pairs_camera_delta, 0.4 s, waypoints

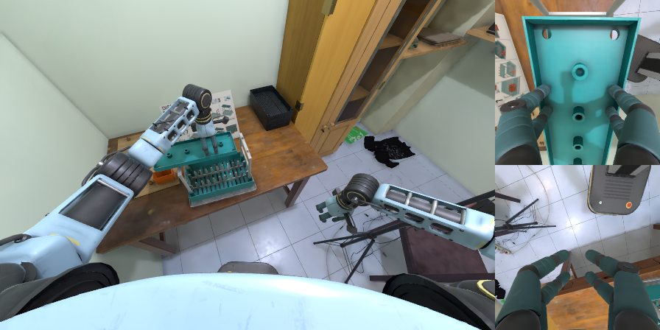R 307 191 629, 0 56 83, -100 5 -3, 22, tips 19 -19 131, 19 19 131, -19 19 131, -19 -19 131. L -158 -87 698, -1 57 82, 28 79 -54, 82, tips 18 52 133, 19 -46 133, -19 -47 133, -19 52 133. Base. Camera 835, 0 -57 -82

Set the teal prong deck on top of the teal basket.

R: position x=+0 y=+0 z=+0 grip=+1 thumb thumb_x=+0 thumb_y=+0 thumb_z=-1 index index_x=+0 index_y=+1 index_z=+0 middle middle_x=+0 middle_y=+0 middle_z=+0 ring ring_x=+0 ring_y=-1 ring_z=+0 | L: position x=+4 y=+4 z=+9 rotation rx=+0.2 ry=+0.0 rz=+0.0 grip=+30 thumb thumb_x=+2 thumb_y=+37 thumb_z=-16 index index_x=+0 index_y=-52 index_z=-25 middle middle_x=+0 middle_y=-51 middle_z=-26 ring ring_x=+0 ring_y=+46 ring_z=-25
